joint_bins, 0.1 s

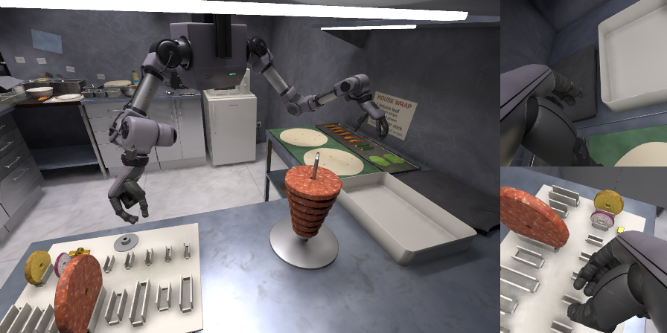R joints 7 40 108 19 -104 132, 466 -524 164, 50 16 -85, -41 -83 -39, 18, tips 15 31 125, 22 63 126, 5 64 125, -11 40 66, -27 38 60. L joints 28 27 95 26 -86 2, 592 425 207, 0 0 -100, -100 0 0, 96, tips 15 12 123, 26 -105 124, 5 -106 125, -16 -106 122, -40 -102 103. Torso joints 573. Base. Camera 1020 -592 590, -67 55 -50, 63 78 1

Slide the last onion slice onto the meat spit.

122 131 122 117 132 124 48 128 128 128 128 128 128 128 128 128 128 128 128 128 128 128 128 128 128 128 128 128 255 128 128 128 128 128 128 128 128 128 128 128 128 128 128 128 128 128 128 128
